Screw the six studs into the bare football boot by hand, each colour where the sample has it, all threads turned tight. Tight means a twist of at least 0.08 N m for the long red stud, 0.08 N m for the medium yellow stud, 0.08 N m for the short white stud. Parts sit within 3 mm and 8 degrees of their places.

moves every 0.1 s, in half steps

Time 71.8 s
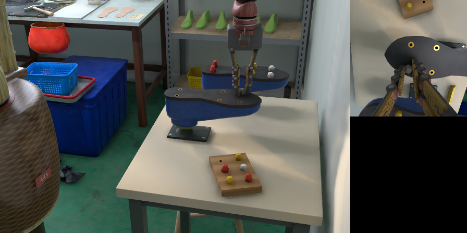C528 R542633539501600500401501512016e454506520

R495494499500590500500
R495494499500612500500
R495494499500616500500
R495494499500616500500
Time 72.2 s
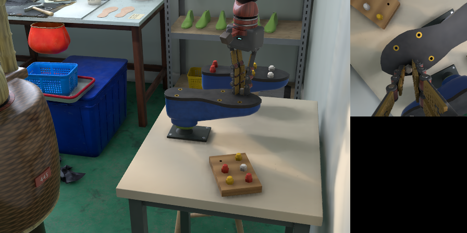C528 R542633539500600500433501574016e454506520

R495494499500616500500
R495494499500616500500
R495494499500616500500
R495494499500616500500
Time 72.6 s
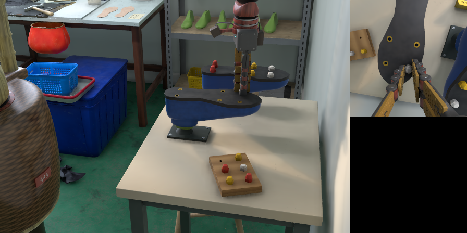C528 R542633539500600500510500599016e454507520

R495494499500616500500
R495494499500618500500
R495494499500618500500
R496494500500616500500
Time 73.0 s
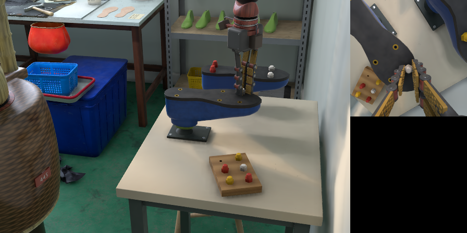C528 R542633539500600500581500559016e454507520

R496494500500616500500
R496494500500616500500
R496494500500616500500
R496494500500616500500
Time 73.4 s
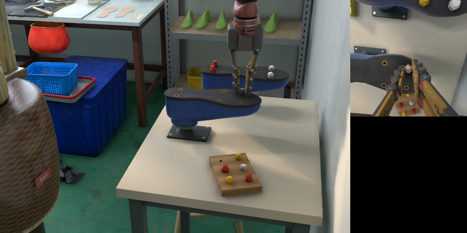C528 R542633539500600500598500480016e454507520

R496494500500616500500
R497494499500616500500
R497494499500608500500
R497494499499570498500
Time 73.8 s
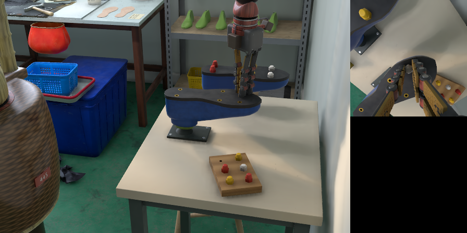C528 R542633539500600500551500414016e454507520

hold
R497494499500504500500
Re513502502
hold
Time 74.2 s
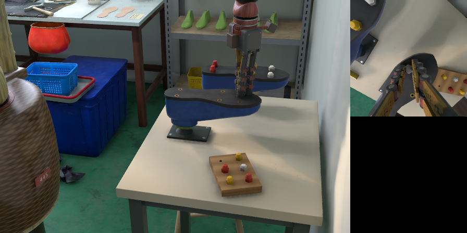C528 R542633539500600500541500409016e454507520

hold
R497494499500500500510
R497494499500500500509
hold
hold
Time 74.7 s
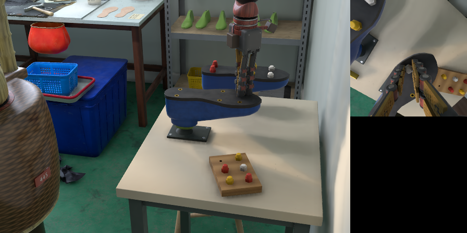C528 R542633539500600500541500409018e454507520

R497494499
hold
R497498499500492500500
R496498498500458500500
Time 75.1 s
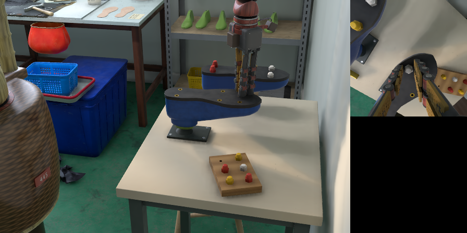C528 R542633539500600500543500410025e454507520

R496498498500420500500
R497496499502400499500
R497496499502396499500
R497496499500394500500
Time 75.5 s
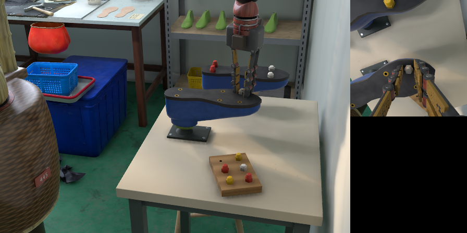C528 R542633539500600500589500454025e454507520

R497496499500394500500
R497496499500396500500
R497496499500396500500
R497496499500396500500
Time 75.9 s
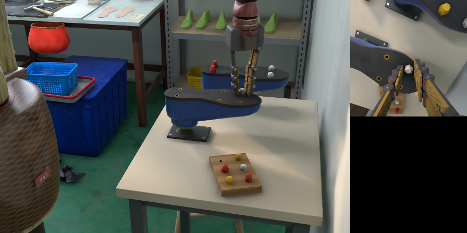C528 R542633539500600500596500529025e454507520

R497496499500396500500
R496496498500394500500
R497496499500394500500
R497496499500396500500
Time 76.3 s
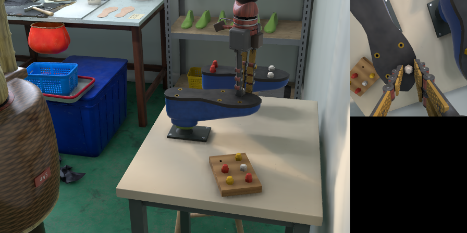C528 R542633539500600500549500587025e454507520

R497496499500396500500
R497496499500396500500
R497496499500396500500
R497496499500394500500
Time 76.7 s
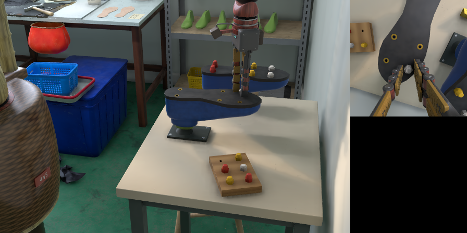C528 R542633539500600500476500597025e454507520

R497496499500394500500
R496496498500396500500
R496496498500396500500
R497496499500396500500
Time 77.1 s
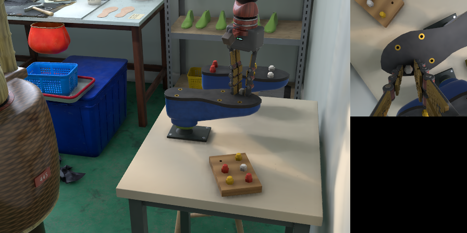C528 R542633539500600500415500553025e454507520

R497496499500402500500
R497496499500436500500
hold
hold
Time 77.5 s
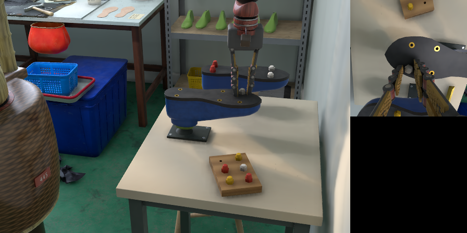C528 R542633539500600500400500508025e454507520

hold
R496496498500500500475
hold
R497496499
hold
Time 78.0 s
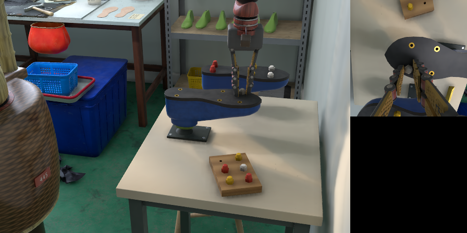C528 R542633539500600500400500508017e454508520

hold
hold
hold
hold
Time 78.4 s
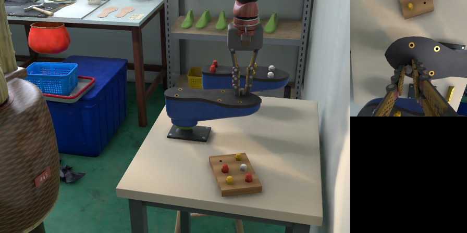C528 R542633539500600500400500508016e454508520

R497496499500524500500
R497496499500564500500
R497496499499594498500
R497496499499604498500
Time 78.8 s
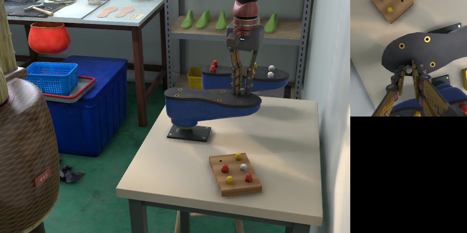C528 R542633539500600500416500554016e454508520

R497496499502604499500
R497496499502604499500
R497496499499604498500
R497496499499604498500
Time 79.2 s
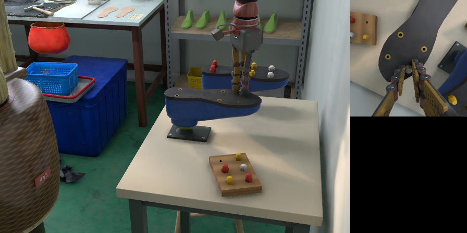C528 R542633539500600500477500597016e454508520

R497496499502606499500
R497496499502606499500
R497496499499604498500
R497496499500604500500
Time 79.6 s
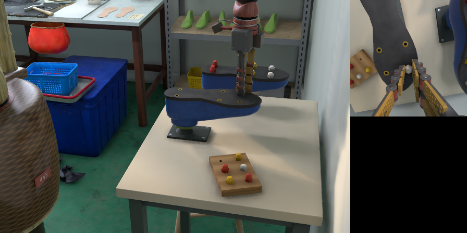C528 R542633539500600500550500586016e454508520

R497496499500606500500
R496496498499606498500
R496494498499604498500
R497494499500604500500
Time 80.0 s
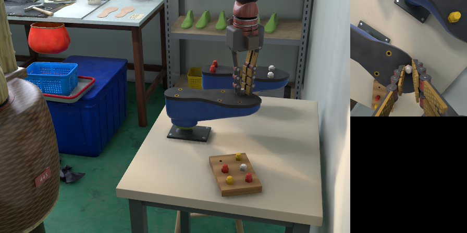C528 R542633539500600500596500527016e454508520

R497494499500604500500
R497494499499606498500
R497494499499606498500
R497494499500604500500
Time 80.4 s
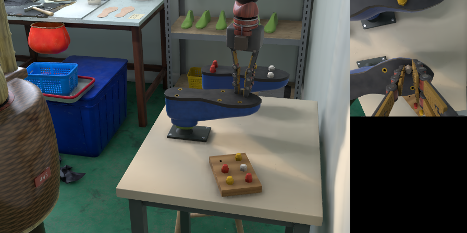C528 R542633539500600500588500453016e454508520

R497494499500604500500
R497494499500606500500
R497494499500582500500
R497494499499542498500
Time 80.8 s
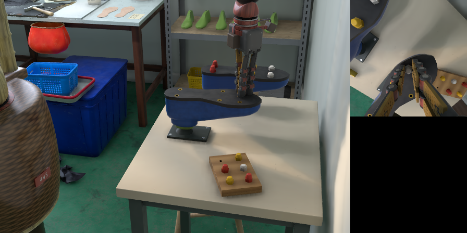C528 R542633539500600500542500409016e454508520

hold
hold
hold
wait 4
R497492499502500499510
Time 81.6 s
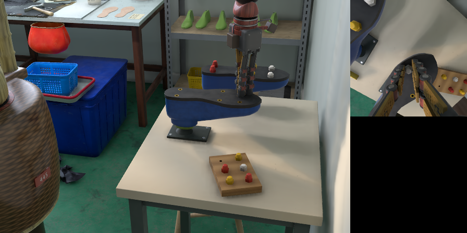C528 R542633539500600500541500409016e454508520

R497492499500500500509
hold
hold
hold
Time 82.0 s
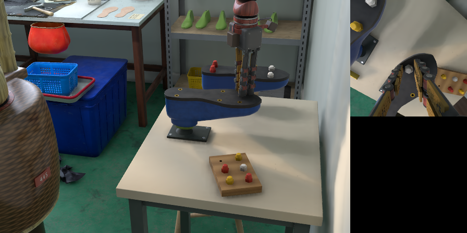C528 R542632539500600500541500409026e454508520

hold
R496498498502476499500
R496498498502432499500
R496496498500402500500
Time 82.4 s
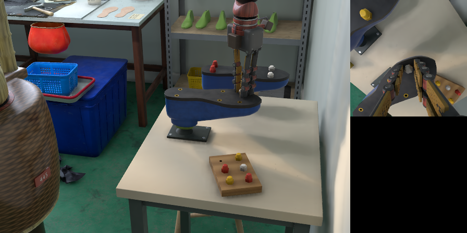C528 R542633539500600500567500426025e453508520

R497496499500392500500
R498496501500390500500
R497496499500388500500
R497496499500388500500
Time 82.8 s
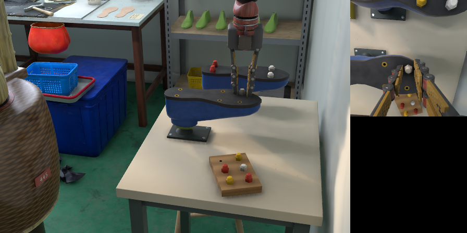C528 R542633539500600500600500497025e454508520

R496496498500390500500
R497496499500390500500
R497494499500390500500
R497496499500390500500
